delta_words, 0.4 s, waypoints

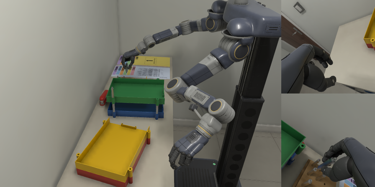R -95 680 1488, -20 98 1, -98 -20 5, 6, tips 16 35 124, 24 56 125, 6 55 126, -10 42 56, -22 42 51. L 140 646 592, -15 99 -9, 86 17 48, 28, tips 15 -25 124, 24 -68 125, 6 -69 125, -10 -40 66, -22 -39 60. Base. Camera 868, 0 52 86, 100 0 0

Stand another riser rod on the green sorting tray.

R right 81 up 20 near 144 ccw 16 tipright 1 close 6t501510497i499495498m500495498r500500501l500500500 Lt500500500i500500500m500500500l500500500 B500500500
